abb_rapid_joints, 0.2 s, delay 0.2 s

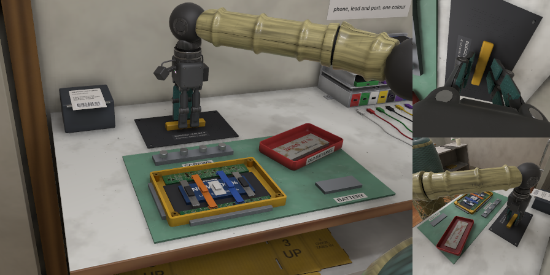R joints 104 17 79 65 -75 -90 -44, 919 -17 35, 0 1 -100, 100 1 0, 37. Torso joints 393. Camera -31 285 513, 82 -31 -47, -33 -94 5
MoveAbsJ [104.2,17.3,79.1,65.2,-74.7,-89.7,-43.8], vmax, fine, tool0;
g_MoveTo 37.2;
Set_torso [393.2];

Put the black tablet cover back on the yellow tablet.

MoveAbsJ [103.9,17.4,78.6,65.6,-74.8,-88.9,-43.6], vmax, fine, tool0;
g_MoveTo 34.0;
